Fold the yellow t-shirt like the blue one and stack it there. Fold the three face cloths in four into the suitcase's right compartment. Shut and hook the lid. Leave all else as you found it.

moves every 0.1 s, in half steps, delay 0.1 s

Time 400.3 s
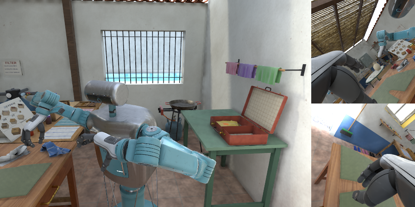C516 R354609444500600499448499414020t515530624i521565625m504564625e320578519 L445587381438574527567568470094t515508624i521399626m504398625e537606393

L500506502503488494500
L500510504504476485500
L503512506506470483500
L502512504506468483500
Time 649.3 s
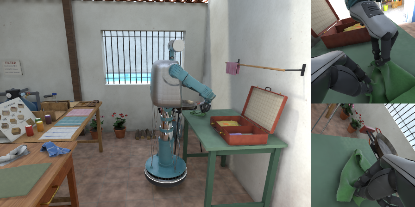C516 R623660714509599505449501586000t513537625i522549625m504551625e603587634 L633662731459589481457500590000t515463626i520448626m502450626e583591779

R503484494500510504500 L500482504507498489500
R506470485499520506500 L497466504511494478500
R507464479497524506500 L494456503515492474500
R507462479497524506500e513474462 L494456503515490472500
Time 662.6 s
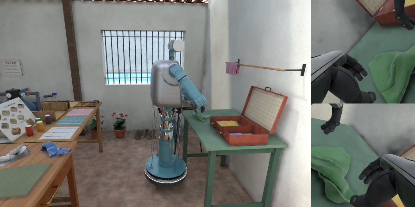C516 R606650685514599503595485528040t515519624i521574626m504575625e585599603 L608651730515599498402515515039t515480624i521426625m504426625e549596803

R505482507499468504500 L532482516500536504500
R507482507499468504500 L532482516500536504500
R507482507499468504500e526462485 L532482514500536504500
R505482507499468504500e527460487 L532482512500534504500
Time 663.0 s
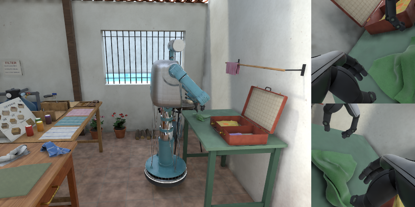C516 R607647687511599505586488550040t515519624i521574626m504575625e590592599 L614647733511599496409512540039t515480624i521426625m504426625e555585809

R505482507499470504500e525462487 L532482514500534504500
R505482507499472504500 L532482514500532504500
R505490505500482502500 L521488509500522502500
R502496502
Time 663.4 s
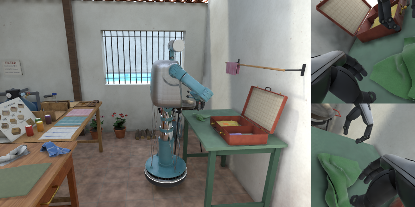C516 R608643688507600506573491568040t515519624i521574626m504575625e595584596 L621643736508600494422509561039t515480624i521426625m504426625e561576812

hold
R500500500500500500500
R500500500
R500500500
R500504496500502500500t500503500i500498500 L493506495500492500500t500498500i500501500m500501500
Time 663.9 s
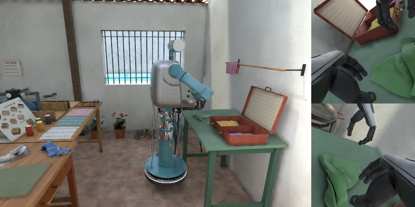C516 R609642689506600507571491570040t515519624i521574626m504575625e595583596 L622643736507600494424509564039t515480624i521426625m504426625e562574813

R501514492500506500500t501507499i500496499m500498500 L480514488500478498500t500494499i500504499m500502499
R503522488498508502500t500502500i500499500m501500500 L472520485500468496500t500498500i500501500m500501500
R504522485498508502500t500499500m500498500 L470520484500464496500t500501500
R504522483498508500500i500501500 L470522484498464496500t500502501
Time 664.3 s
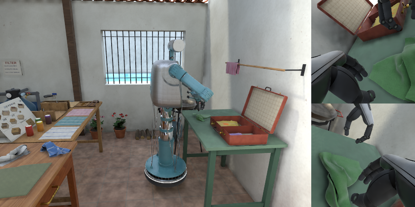C516 R609645687506600506573492568034t515524624i521572625m504574625e594585595 L619645735509599495416510554034t515477624i521428625m504427625e559580811

R502522486500510500500 L470522482497464494500
R502522486500510500500 L470522484499464494500
R504522485498510500500 L470522484500464496500
R504522485498510500500 L472520483500466496500e481546464
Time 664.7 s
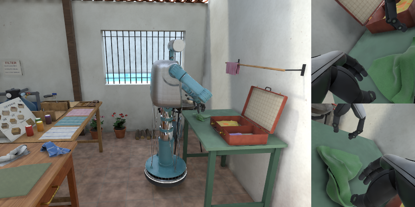C516 R609649684506600505578492563036t515522624i521573625m504572625e591587594 L612650731513599496405514530037t515479624i521427625m504427625e552591806

R502522486500510502500 L472522481499466494500e481544460
R502524486 L472526483500466496500
R503530490500502500500 L472534485500466498500
R503534492e496508502 L472540487500466500500
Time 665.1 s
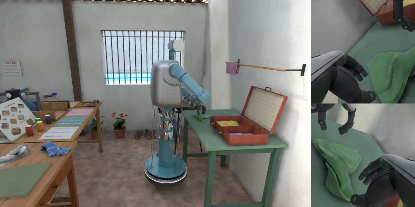C516 R610654681505600504581493558036t515521624i521573625m504572625e589589593 L606654728517599499402517505037t515479625i521427625m504427625e548601798

R503536492 L474542485502466500500
R501536494 L480538488502474500500
R500534498 L489534493
R500534500 L496532499
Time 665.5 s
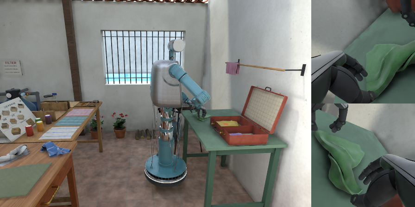C516 R610662679505600504581493558036t515521624i521573625m504572625e587591593 L601663725517599503403517482037t515479625i521427625m504427625e543609788

R500536500 L500532500
R500530500 L500524500
hold
hold
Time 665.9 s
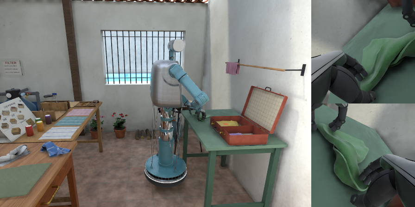C516 R610669679505600504581493558036t515521624i521573625m504572625e585594595 L601669725517599504403517481037t515479625i521427625m504427625e542611786

hold
R500500498
hold
R500500498
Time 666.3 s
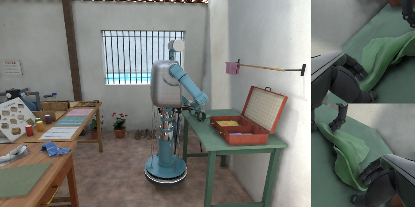C516 R610669679505600504581493558036t515521624i521573625m504572625e585594595 L601669725517599504403517481037t515479625i521427625m504427625e542611786

R500500498
hold
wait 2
R500502500 L500502500
hold
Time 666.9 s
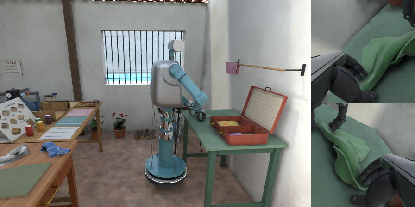C516 R610669679505600504581493558036t515521624i521573625m504572625e585594595 L601669725517599504403517481037t515479625i521427625m504427625e542611786

R500504500 L500502500
R500504500
L500502500
hold
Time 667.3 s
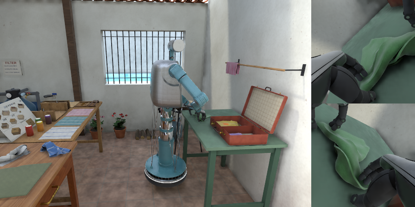C516 R610670679505600504581493558036t515521624i521573625m504572625e585594595 L601669725517599504403517481037t515479625i521427625m504427625e542611786

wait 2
R502502502t500505500i500496500m500495500 L502500502t500494500i500505500m500505500
R504500503 L504500501
R504500503i500496500m500495500 L506498501t500495500i500505500m500505500
R504500503t500504500i500496500m500495500 L506498501t500495500i500505500m500505500
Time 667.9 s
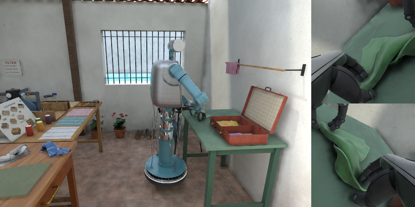C516 R611670679505600504581493558028t515526624i521569625m504568625e585594595 L601669726517599504403517481027t515474625i521431625m504431625e542611786

R504500503i500496500m500495500 L506498501t500496500i500505500m500505500
R506498503t500504500i500496500m500495500 L506500501t500495500i500505500m500505500
R506500503t500504500i500496500m500495500 L506502501t500496500i500505500m500505500
R504500503t500504500i500496500m500495500 L506502501t500495500i500505500m500505500
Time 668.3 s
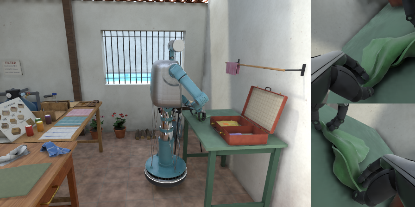C516 R612670680505600504581493558018t515530624i521564625m504562625e586594596 L603669726517599504403517481017t515469625i521437625m504437625e542611786

R504500503t500504500i500496500m500495500 L506500501t500495500i500505500m500505500
R504502503t500504500i500496500m500495500 L506500501t500495500i500505500m500506500
R504504503t500504500i500496500m500495500 L504500501t500494500i500506500m500506500
R502504502t500504500i500495500m500495500 Lt500494500i500506500m500506500
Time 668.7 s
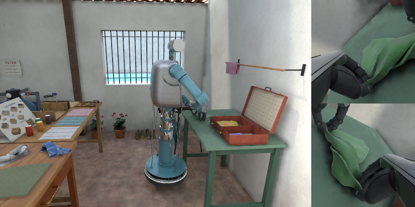C516 R613670680505600504581493558008t516534624i521559625m504556625e586594597 L604669726517599504403517481006t515464625i521443626m504444626e543610786

R500504500t500504500i500496500m500495500 L502502500t500493499i500507499m500506499
Rt499505500i500495500m500495500 Lt500494499i500508498m500507499
R498506498t499505500i500495500m500494500 L500502500i500506498m501503498
R498506498t499507499i500494499m501499499 Lt501483495i499510497m501505497
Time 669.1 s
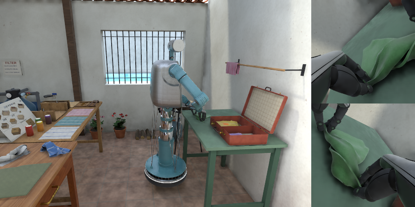C516 R613670681506600504581493558002t516536625i521555626m504552626e586594597 L604669726517598504403517481002t515465626i522447626m503448627e543610786

Rt500503499i500493499 Lt503472489i498516493m501509495
Ri500493499 Lt504466485i497521490m501512494
Rt500514496i499492497m500493498
Rt501525491i498487494m500490496 L500502500
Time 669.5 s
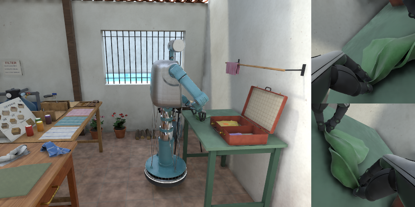C516 R613670681506600504581493558001t516535626i522551626m504553626e586595597 L604669726517598504403517481000t515463626i522448626m505448626e543610786

Rt503533485i498483491m501488494
Rt503534485i498483491m501487494
R498502498 L500500500
R500500498 L500496500
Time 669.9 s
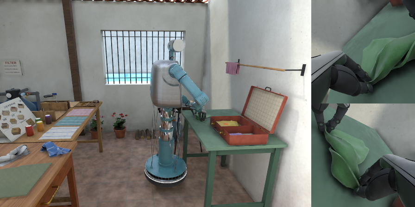C516 R613670681506600504581493558000t515537625i521552626m502552626e586595597 L604669726517598504403517481000t516463626i522448626m505448626e543610786

R500496496m504488494 L500492500
R500490498 L500488500
R500484500 L500482500
R500478500 L502478500
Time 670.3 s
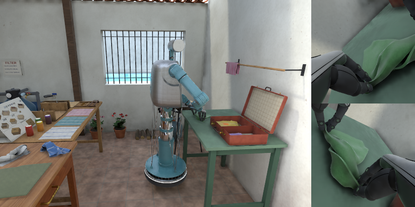C516 R613669680505600504581493558000t516537625i522552626m504552627e586594596 L604667726517599504403517481000t516463626i522448626m505448626e543610786

R500472500m501487493 L502474500
R502468500 L500470500
R502466500 L500464500
R500466500 L500464500
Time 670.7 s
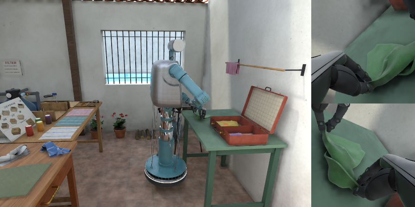C516 R613662681505600504581493558000t517537625i522552626m507552627e587592595 L604661726517599503403517481000t516463626i522448626m505448626e543610787

R498476500 L500478500
L500492500
hold
hold
